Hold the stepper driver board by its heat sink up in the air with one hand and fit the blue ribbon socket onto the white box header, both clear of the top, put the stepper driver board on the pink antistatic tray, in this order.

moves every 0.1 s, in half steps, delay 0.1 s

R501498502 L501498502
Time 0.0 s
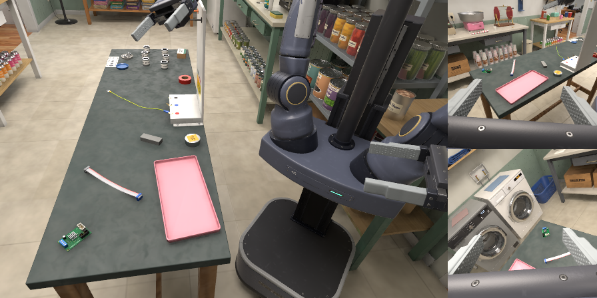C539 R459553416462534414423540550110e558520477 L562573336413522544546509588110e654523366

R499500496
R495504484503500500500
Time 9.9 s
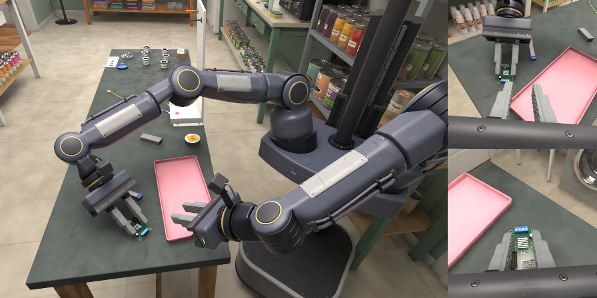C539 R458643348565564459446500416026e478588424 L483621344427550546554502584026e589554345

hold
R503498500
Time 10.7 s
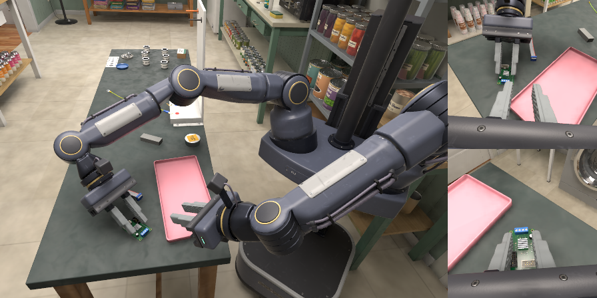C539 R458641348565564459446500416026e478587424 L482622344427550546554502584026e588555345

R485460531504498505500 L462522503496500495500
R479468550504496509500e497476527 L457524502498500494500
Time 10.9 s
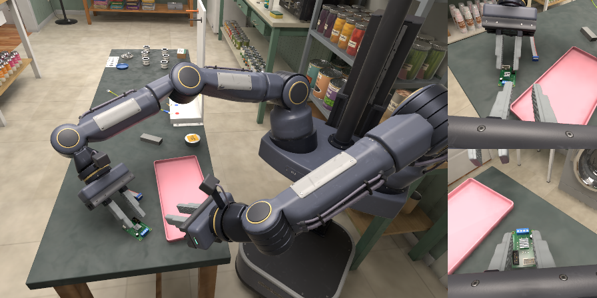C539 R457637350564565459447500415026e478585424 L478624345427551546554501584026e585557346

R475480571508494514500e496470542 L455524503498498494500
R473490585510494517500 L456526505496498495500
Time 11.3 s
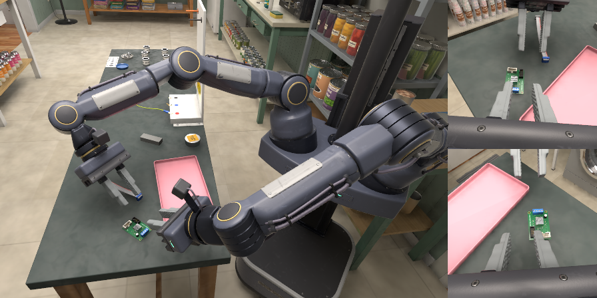C539 R451633363559573465450499414031e477578433 L468630345430555545554500584026e576567350

R485498551507496510500 L478512501499498498500
R492498533505498506500 L488506501499498498500
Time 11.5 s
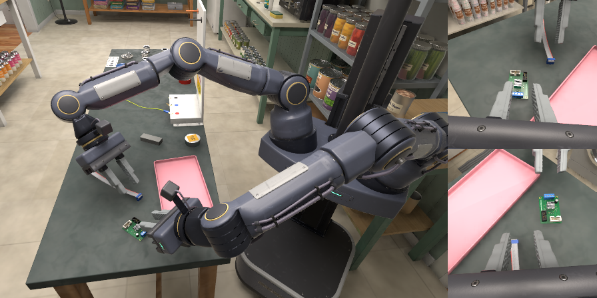C539 R448633371556577469452500412031e477574437 L464632345431557545554500584026e572573352

R501498514502498503500 L497500500
L501500502
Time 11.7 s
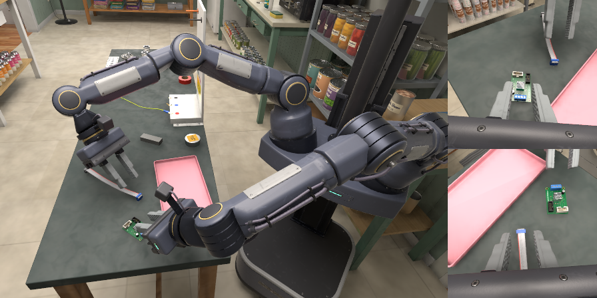C539 R447633375554579471452500412031e477572439 L463633345431557544554500584026e571575352

R503498500
hold
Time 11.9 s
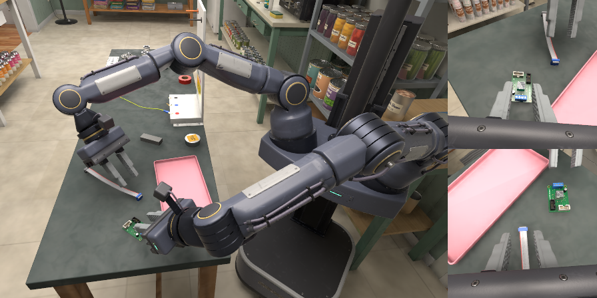C539 R447633376554579471453500412031e477572439 L462633345431558544554500584026e570575353

R503500500
R504504499 L500500503
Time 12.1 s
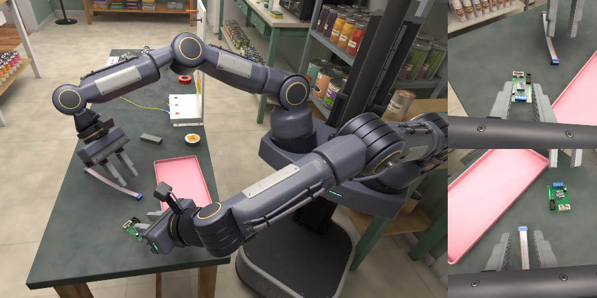C539 R447633376554579471453500412031e477572439 L462633346431558544554500584026e570575353

R508510497 L496508505
R512520496499500498500 L490518510
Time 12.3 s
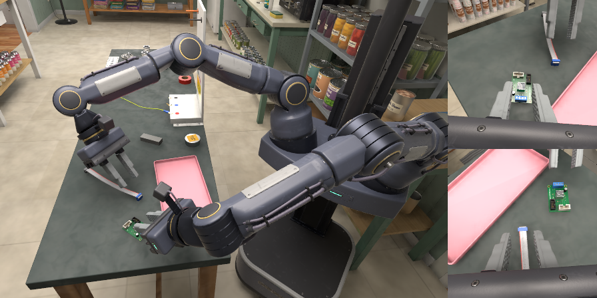C539 R447634376554579471453500412031e477572439 L462634346431558544554500584026e570575353

R516528495 L482524513
R517530493499500498500 L481528514
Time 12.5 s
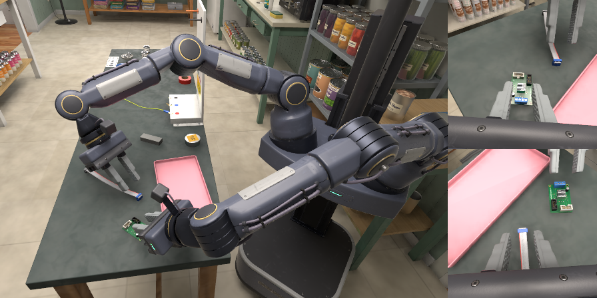C539 R448637375555579471453500412031e477573439 L460636347431558544554500584026e569578353

R518528491 L482526513
R515524494 L485520511
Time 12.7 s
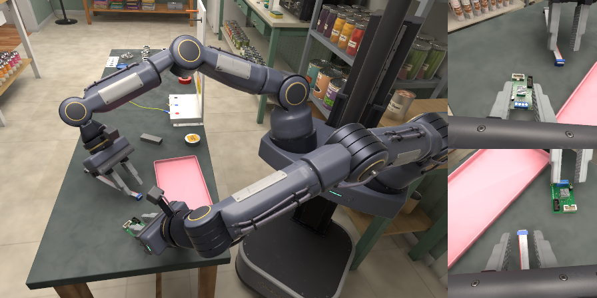C539 R450640374555578471453500412031e477574439 L458640348431558544554500584026e567582354

R512518496 L492514509
R509510498 L496508505
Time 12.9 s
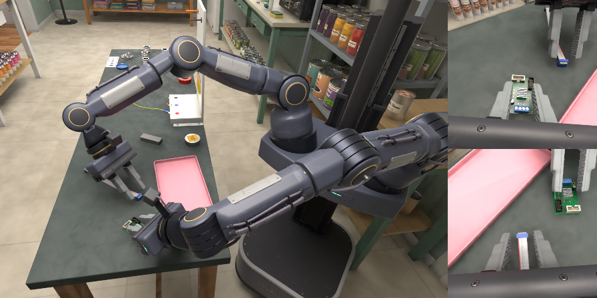C539 R451643373555578471453500412031e477574439 L456642349431558544554500584026e566586355

R506504498 L500504503
hold
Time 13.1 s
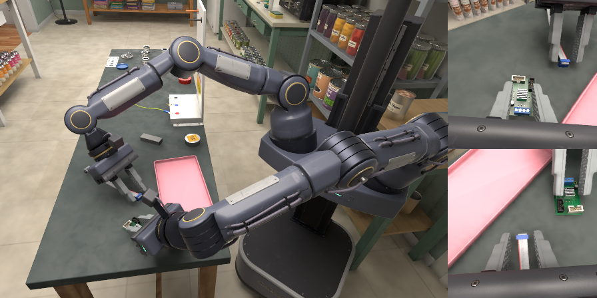C539 R452644373555578471453500412031e476574440 L455643350431558544554500584026e565588356

R503498500
R503498500500500500469 L503498500501500502474
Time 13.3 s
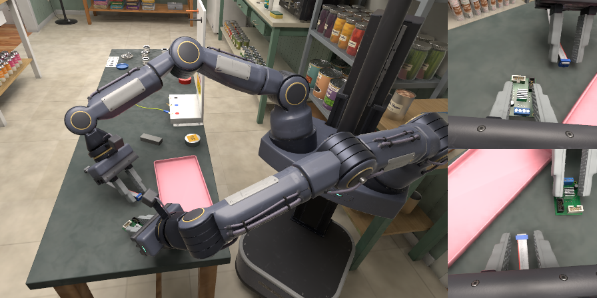C539 R452644373555578471453500412031e476575439 L455643350431558544554500584026e565589356

hold
R503498500
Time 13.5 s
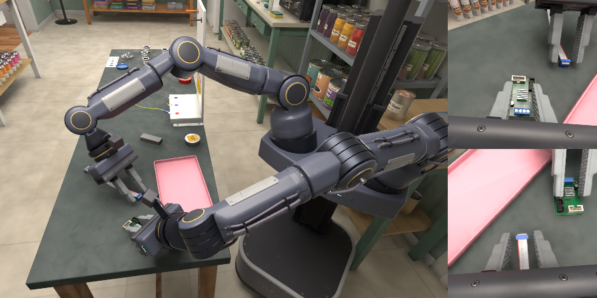C539 R452644373555578471453500412031e476575439 L455643350431557544554500584024e565589356

L504496502
hold
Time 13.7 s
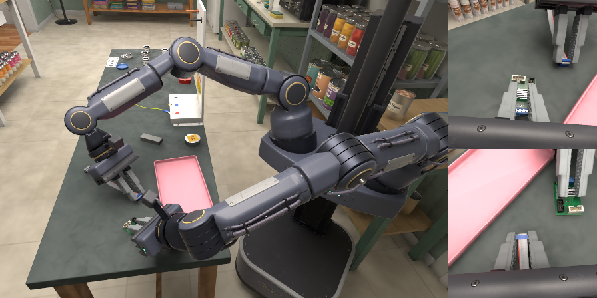C539 R452644373555578471453500412017e476575439 L455643350431557544554500584013e565589356

hold
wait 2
R503488500 L503492500
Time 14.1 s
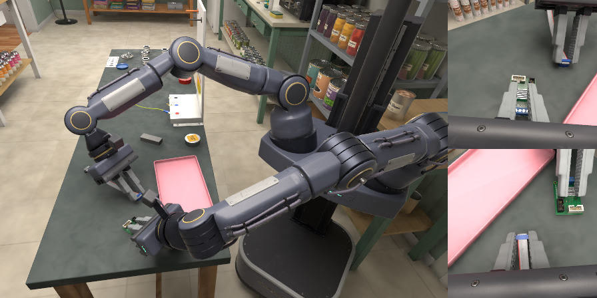C539 R452644373555578471453500412017e476575439 L455643350431557544554500584013e565589356

R503478500 L503484500
R504460495 L506470501
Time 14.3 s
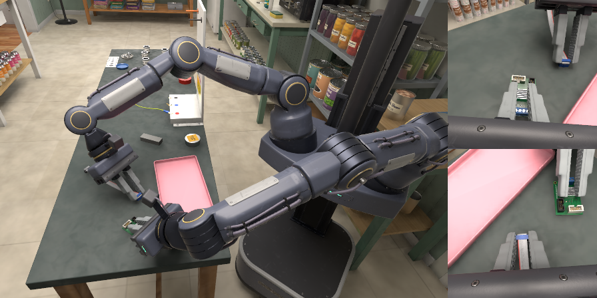C539 R452643373555578471453500412017e477574439 L455643350431557544554500584013e565589356

R505442486 L509458498
R509428471501500502500 L517446493500502500500
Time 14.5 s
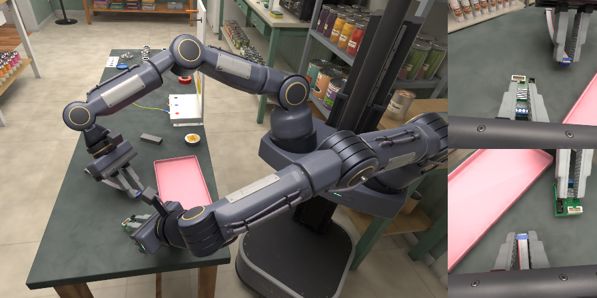C539 R452640373555578471453500412017e477573439 L455640350431557544554500584013e565587356

R514420458502500503500 L526440488500506500500
R519416444502502503500 L535436484500508500500
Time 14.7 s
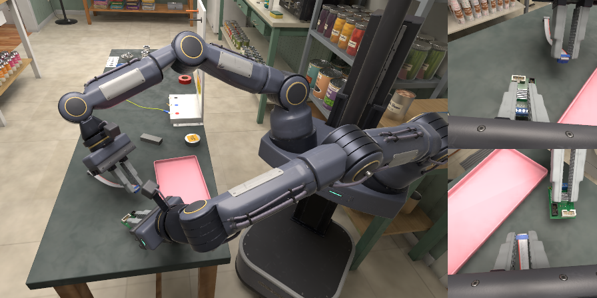C539 R452632370555578471453500412017e479570437 L456635349431557544554500584013e566583355

R523416441504506505500 L543438481500510500500
R535414442504510505500 L546438478500512500500
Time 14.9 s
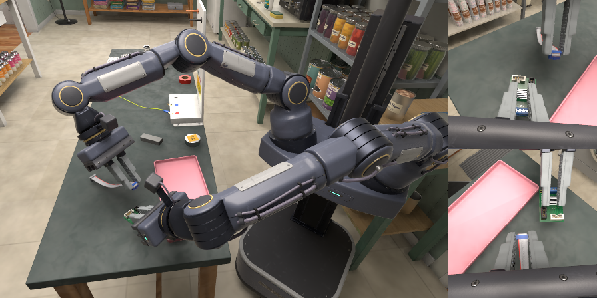C539 R454623364553580472452501412017e481567433 L459628347432557546556500583013e569578354

R542412449504516505500e526458488 L550438481500514500500
R550412461503522508500e530440510 L553436484500516500500
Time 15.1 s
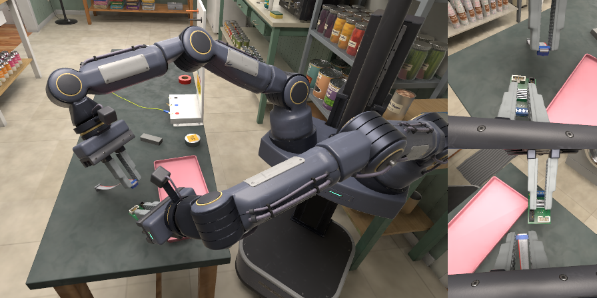C539 R457614357551581471449501414017e484564429 L464621345434557549560500580013e571573352

R559418476503526508500 L553438488500516500500
R566426491504532505500 L557440493500518500500
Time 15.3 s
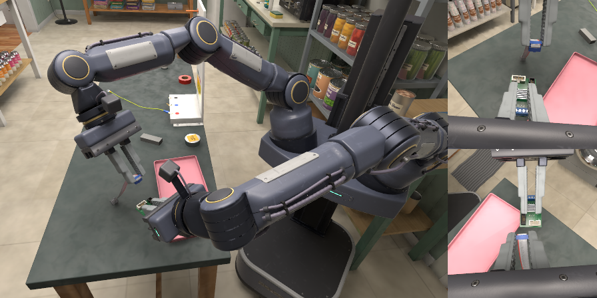C539 R462605353546583469442501418017e487557430 L469615343437557553564500577013e574569350

R567438503504536505500 L559442496500522500500
R565450511504534505500 L561448502500524500500
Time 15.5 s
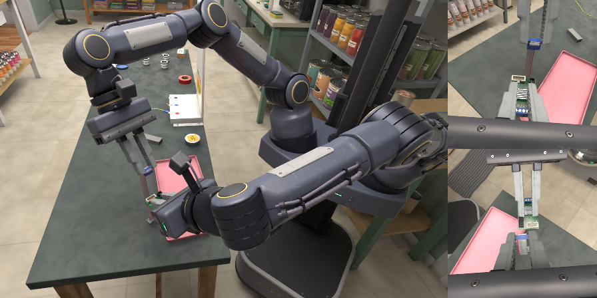C539 R469597351540584465433501426017e492548435 L475608342440557557569500572013e577566349

R563462515504532505500 L560452508500524500500
R556478506502526503500 L555458511502522499500
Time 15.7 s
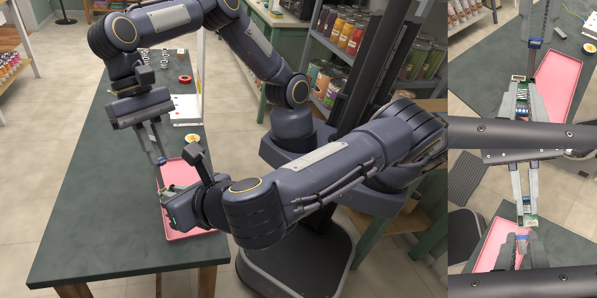C539 R476591352534586461424500435017e499539442 L481602342446557562575501566013e580563348

R547490493501518502500 L548466512502520499500
R536504478500508500500 L534480510500516500500
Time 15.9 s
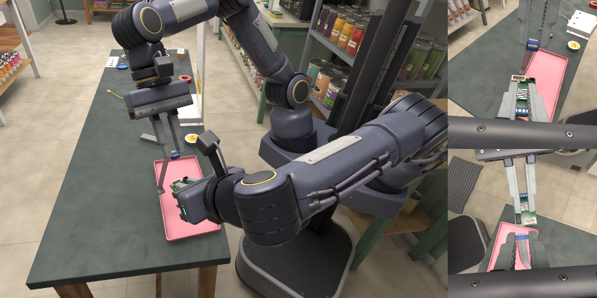C539 R482589353528586458417500444017e504534446 L487597343451557566581500559013e582561347

R527510473500504500500 L522488509500510500500
R518508477
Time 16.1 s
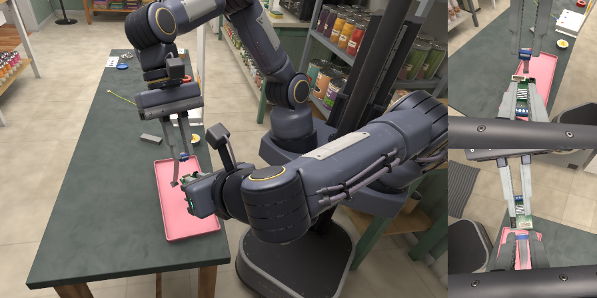C539 R486589351527586457415500447017e506533446 L491595343456557569584500554013e583560347

R512504486 L504496502500502500500
R508502494 L504498502
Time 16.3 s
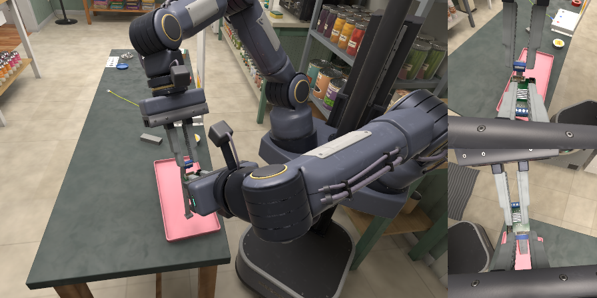C539 R488590348526587457415500448017e506533444 L492595344457557570585500553013e583559347

hold
hold
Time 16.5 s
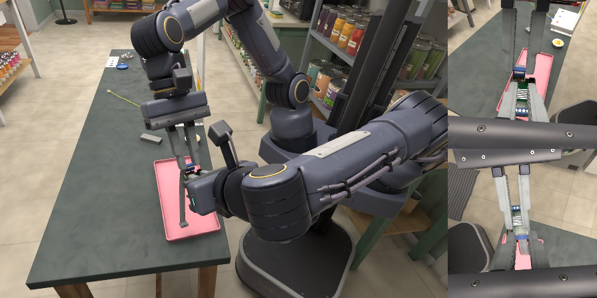C539 R488591347526586457415500448017e506533444 L492595344457557570585500552013e583560347

hold
hold
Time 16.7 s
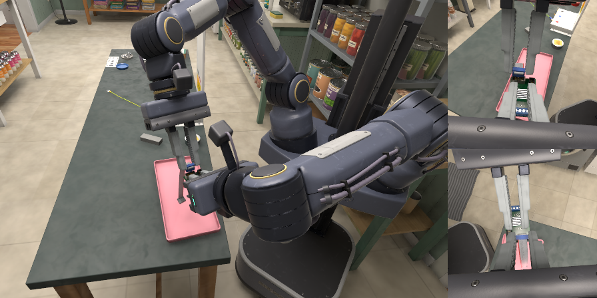C539 R488591347526586457415500448017e506533444 L492595344457557570585500552013e583560347

hold
hold
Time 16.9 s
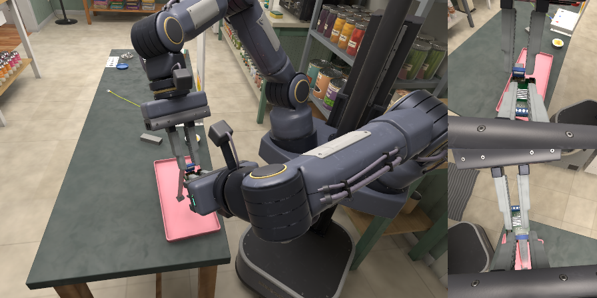C539 R488591347526586457415500448017e506533444 L492595344457557570585500552013e583560347

hold
hold
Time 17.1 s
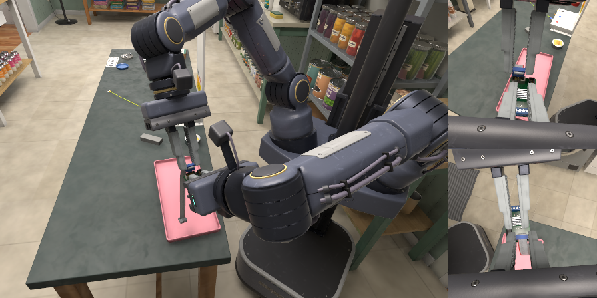C539 R488591347526586457415500448017e506533444 L492595344457557570585500552013e583560347

hold
hold
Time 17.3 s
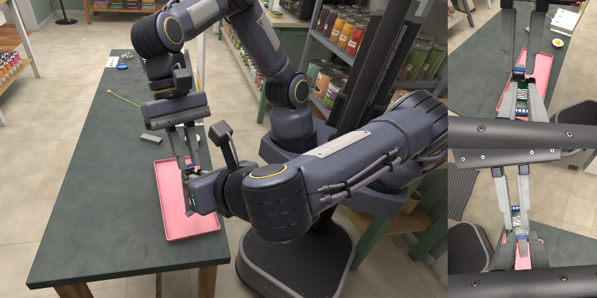C539 R488591347526586457415500448017e506533444 L492595344457557570585500552013e583560347

hold
hold
